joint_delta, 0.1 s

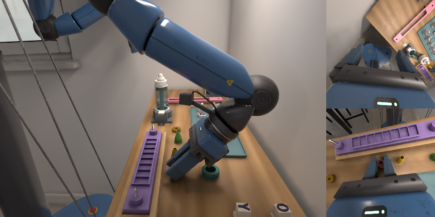R joints 34 26 33 -6 -102 -7, 314 -397 22, -62 29 -73, 42 91 0, 20. L joints -6 -8 126 3 -107 -162, 401 171 218, 18 -6 -98, 18 -98 10, 94. Torso joints 845. Base. Camera 170 -747 312, 31 88 -37, 93 -35 -5

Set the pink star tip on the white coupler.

R502488529505486506495 B500500500
